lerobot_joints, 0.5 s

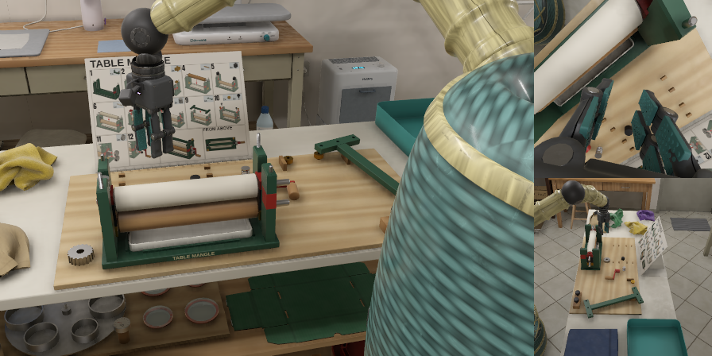R joints 130 33 30 93 -53 -58 -49, 808 -290 207, 0 0 -100, 99 -16 0, 37. Torso joints 658. Base. Camera 65 462 706, 46 -74 -49, -84 -54 2
{"j1.pos": 130.2, "j2.pos": 32.5, "j3.pos": 29.7, "j4.pos": 93.3, "j5.pos": -53.0, "j6.pos": -58.3, "j7.pos": -49.1, "grip.pos": 33, "t1.pos": 657.5, "forward.pos": 0.0, "left.pos": 0.0, "turn_left.pos": 0.0}

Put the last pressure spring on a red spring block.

{"j1.pos": 132.5, "j2.pos": 34.8, "j3.pos": 17.1, "j4.pos": 91.3, "j5.pos": -48.0, "j6.pos": -53.0, "j7.pos": -16.6, "grip.pos": 36, "t1.pos": 658.4, "forward.pos": 0.0, "left.pos": 0.0, "turn_left.pos": 0.0}
